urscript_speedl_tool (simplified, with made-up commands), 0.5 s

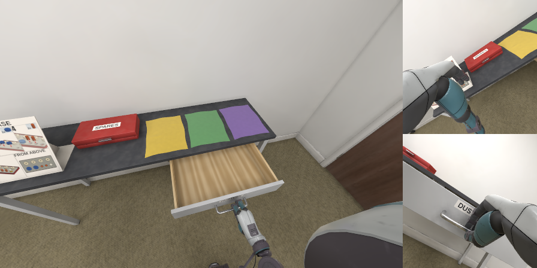R 174 779 182, -15 77 63, -18 -64 74, 6, tips 22 48 153, 30 74 154, 6 75 154. L -614 373 110, 0 100 0, 24 0 -97, 119, tips 21 13 152, 30 -130 154, 6 -130 154. Base. Head -14 48. Camera 1487, 0 74 67, 100 0 0

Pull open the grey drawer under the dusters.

right: speedl(in_tool([0.000, -0.019, -0.016, 0.00, 0.00, 0.00]), a=5)
right: rq_move(255)
right: set_thumb([0.000, 0.000, 0.000])
right: set_index([0.000, 0.000, 0.000])
right: set_middle([0.000, 0.000, 0.000])
left: speedl(in_tool([0.000, 0.000, 0.000, 0.00, 0.00, 0.00]), a=5)
left: rq_move(0)
left: set_thumb([0.000, 0.000, 0.000])
left: set_index([0.000, 0.000, 0.000])
left: set_middle([0.000, 0.000, 0.000])
set_base([0.000, 0.000, 0.000])
set_head([0.00, 0.00])
